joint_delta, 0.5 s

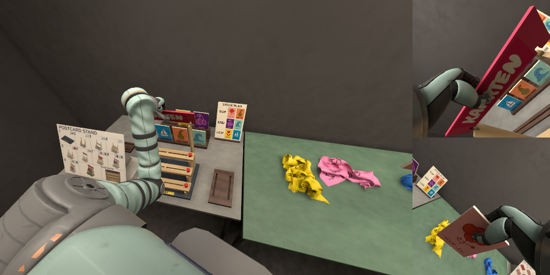R joints 65 95 -32 110 118 -83 48, 451 -330 579, 16 5 -99, 95 25 17, 3, tips 13 31 105, 21 46 106, 6 47 106. L joints 25 14 32 131 42 -128 33, 417 448 398, 21 31 -93, -90 -31 -30, 2, tips 14 -31 104, 21 -45 105, 5 -46 105. Torso joints 411. Base. Head 28 44. Camera 69 38 747, 63 34 -70, 47 -88 0

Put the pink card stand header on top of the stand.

R500501500500500500500497t500504499i499498499m500498499 L498504507496514498490498t501492498i499504499m500504498 B500500500 E500500
